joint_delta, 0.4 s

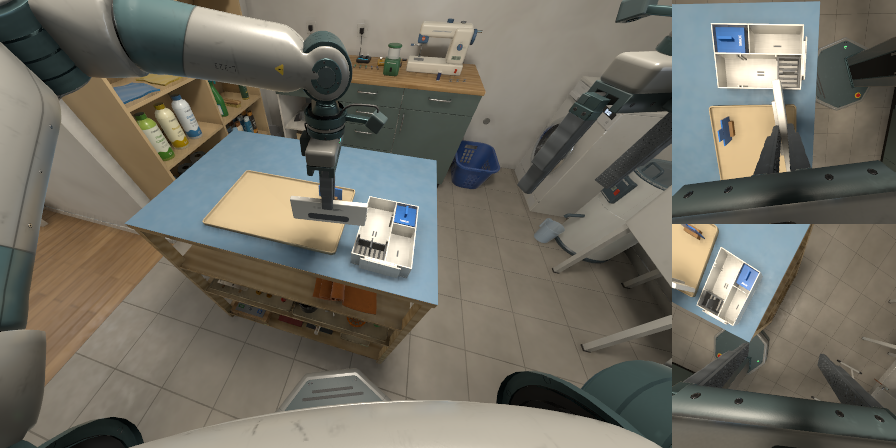R joints 132 74 -96 124 -60 112 -125, 383 -409 296, 0 0 -100, 0 -100 0, 128. L joints 113 14 -100 107 -71 80 -13, 502 -24 171, 1 1 -100, -97 23 -1, 13. Torso joints 686. Camera 132 -9 527, 64 -6 -76, -9 -100 0

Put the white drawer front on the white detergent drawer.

R501499501499501501501500 L515382532525517468567487 T499
